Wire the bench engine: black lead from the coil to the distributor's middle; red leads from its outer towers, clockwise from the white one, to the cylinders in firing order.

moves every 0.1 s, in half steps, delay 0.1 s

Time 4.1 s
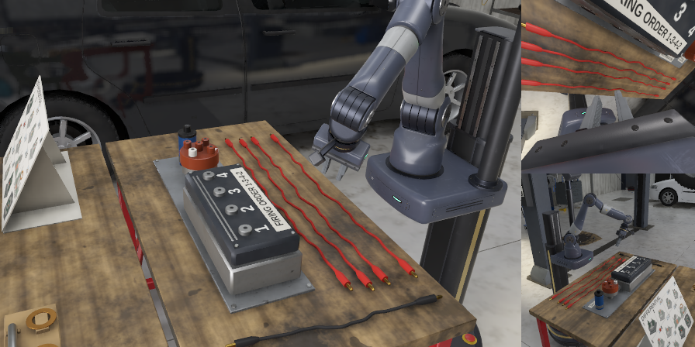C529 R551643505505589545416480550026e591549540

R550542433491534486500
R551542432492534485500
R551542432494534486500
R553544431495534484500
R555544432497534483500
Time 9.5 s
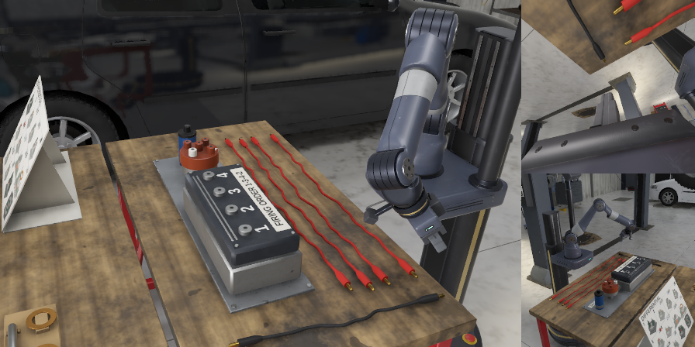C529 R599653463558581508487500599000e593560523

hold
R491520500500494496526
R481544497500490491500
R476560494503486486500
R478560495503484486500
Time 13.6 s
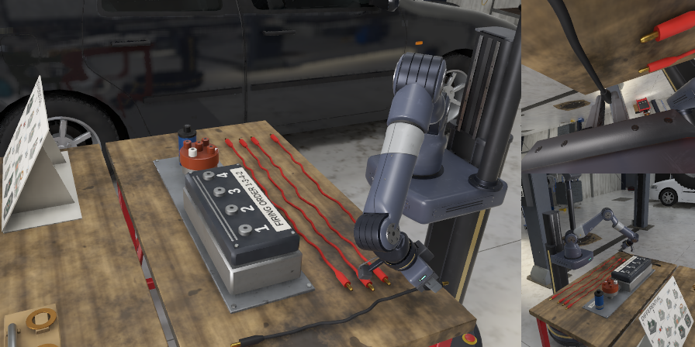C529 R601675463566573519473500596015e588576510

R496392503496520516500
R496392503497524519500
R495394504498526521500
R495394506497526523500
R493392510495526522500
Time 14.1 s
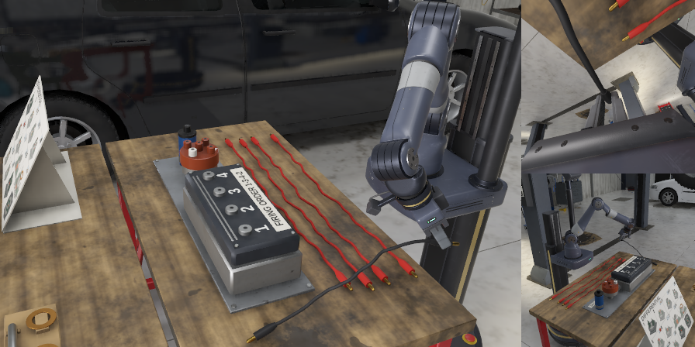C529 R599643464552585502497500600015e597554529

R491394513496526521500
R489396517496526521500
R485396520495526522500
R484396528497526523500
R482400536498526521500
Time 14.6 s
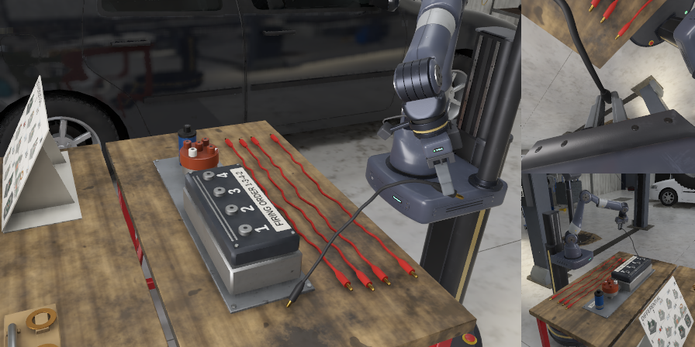C529 R596618469535593489519505598015e607541551

R477406544496526521500
R470418559495526522500
R463434577497526523500
R459458589498526521500
R453484595498526521500
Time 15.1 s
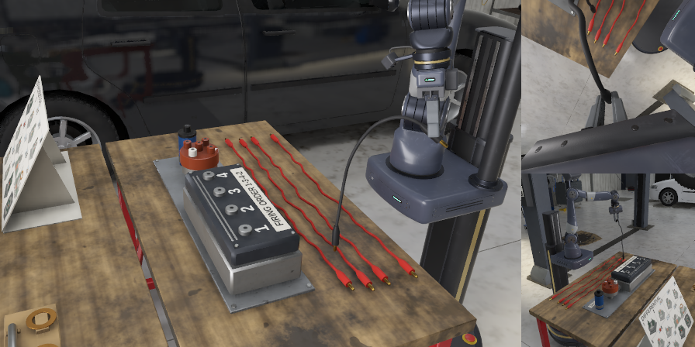C529 R588598486512597479541514590015e616536575

R447500599497526523500
R444506597497526523500
R440508595498526521500
R436510595498526521500
R433512591497526523500
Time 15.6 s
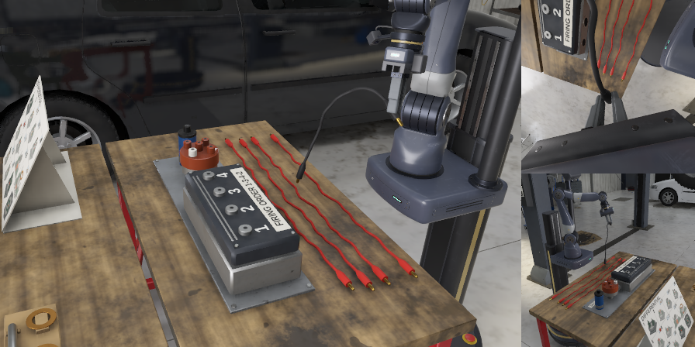C529 R572600512487596476558527577015e629537594

R430512588497526523500
R426512588500526522500
R422514586500526522500
R421516583498526521500
R419516584498524521500
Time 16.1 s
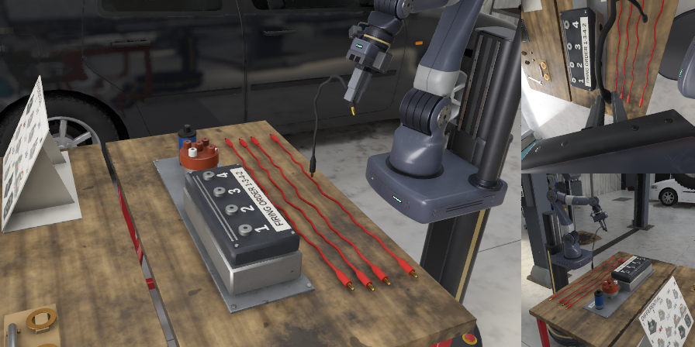C529 R553604535462590479568542561015e641540597

R418516581498518517500
R420518578499512511500
R420522578501508507500
R420524578
R421526574
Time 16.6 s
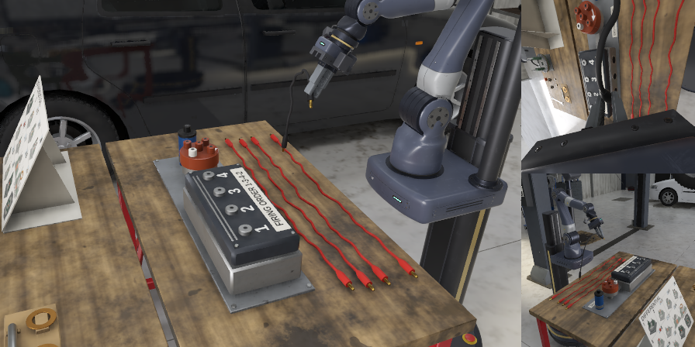C529 R530609558452586483569549553015e639538585

R420530573
R418532573
R419536571
R417542565
R416546558504500500500
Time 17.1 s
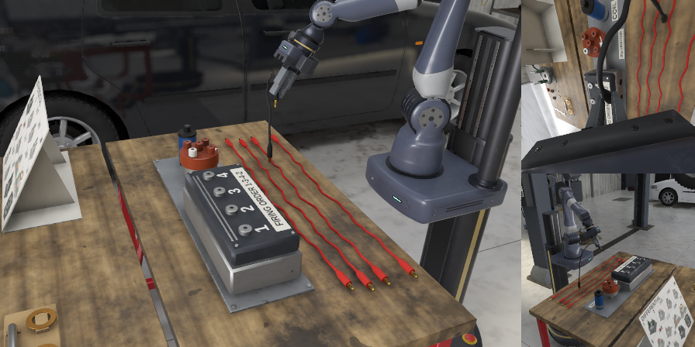C529 R511618575452586483569549553015e616535580

R422546547512502499500
R432542537525506499500
R439538527534508499500
R440532516538508500500
R440532512538510500500
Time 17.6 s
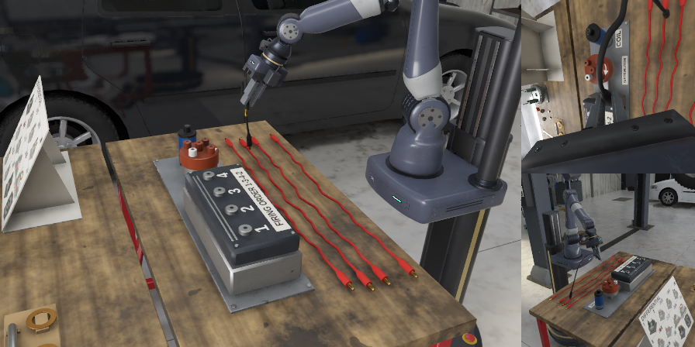C529 R491630584453588509574533559015e595539580

R442530508538510500500
R441528506538508500500
R443526502537508499500
R445526499537508499500
R445524497537508499500
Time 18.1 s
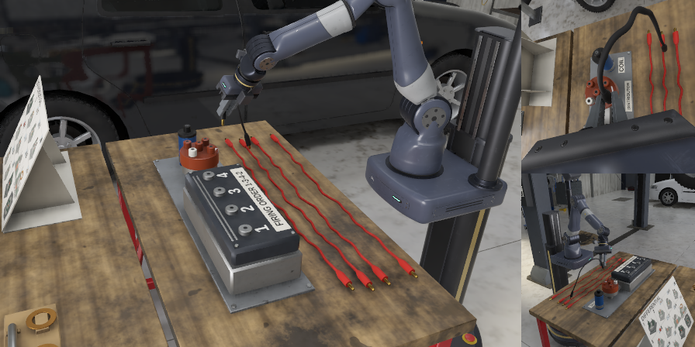C529 R477637585457581539579513560015e574547573

R446522495534508499500
R450522492529506501500
R459520492518504500500
R468516493509502500500
R479508496
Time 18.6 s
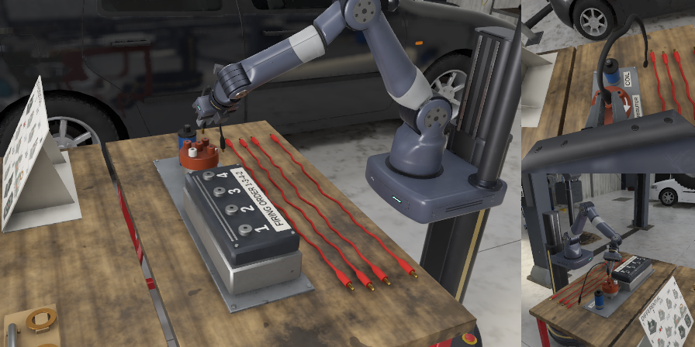C529 R464642583460571558582500557015e559559566

R492502498
hold
R502500501
hold
hold
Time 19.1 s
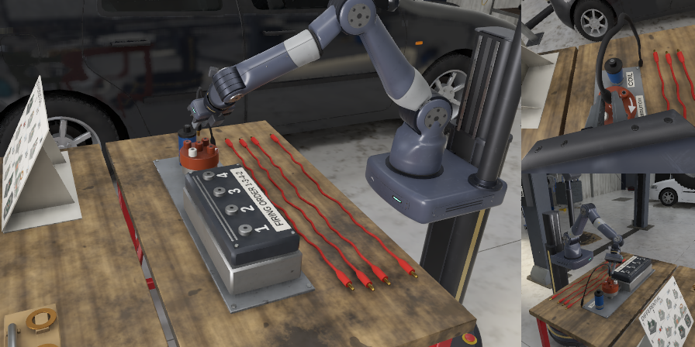C529 R463643583459571558582500558015e558560565

hold
hold
hold
R504498500
hold
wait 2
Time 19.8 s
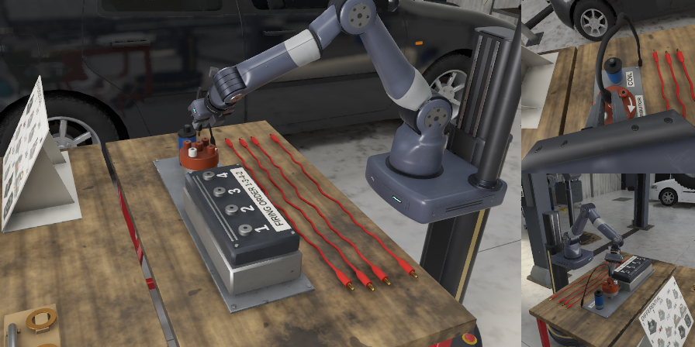C529 R463643582459571558582500558015e558560565

R502508501
R502518501502500501500
R502520501
R502516501
R502514501
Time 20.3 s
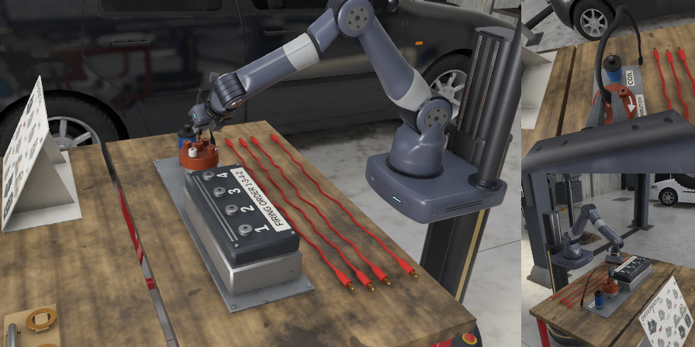C529 R463647582459570558582500558015e557561565

R502514501
R502518501
R502524501499500497500
R504532502497500496500
R504540502494500495500
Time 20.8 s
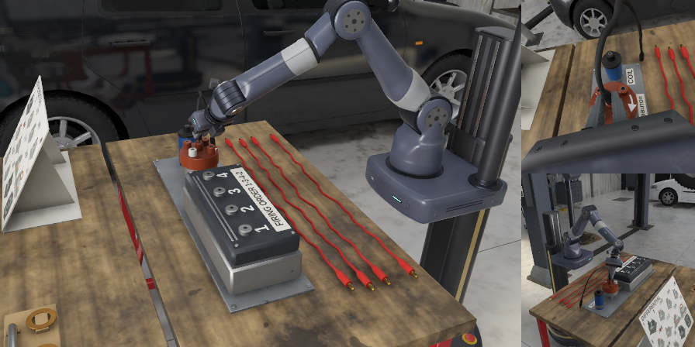C529 R463652583459570558582500558015e555563564

R504544502492500494500
R502546501
R502542501492500494500
R504538502
R504526502494500495500
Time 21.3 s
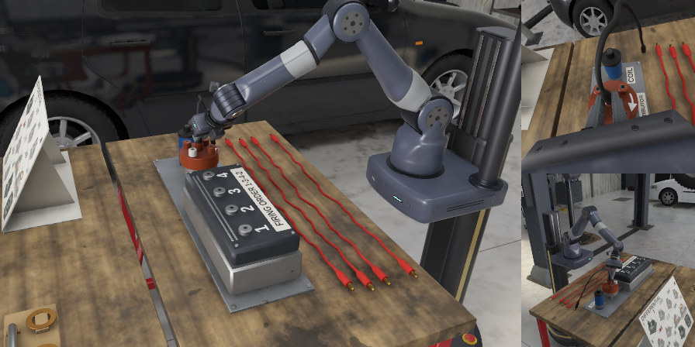C529 R463653583459570558582500558015e554564564

R504512500497500496500
R504502500499500497500
R504496500501500498500
R504494500
hold
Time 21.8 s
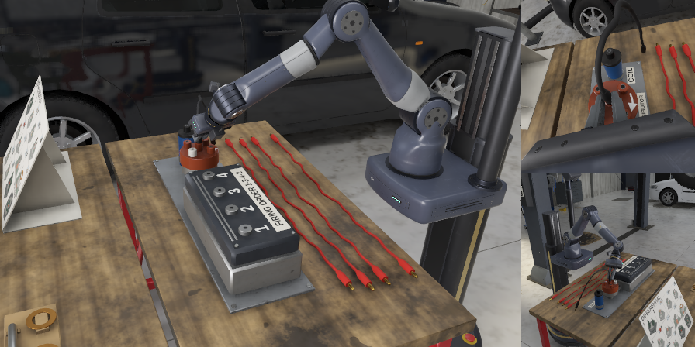C529 R463653583459570558582500558015e554564564

hold
R504494500500500500515
hold
R503496499
hold
R505492494
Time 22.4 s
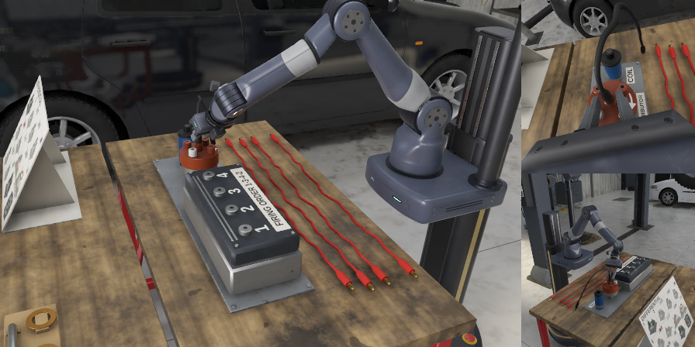C529 R463652582459570558582500558030e555563564

R515476483
R532464485
R552464504
R565472531504494497500
R572486557510486494500
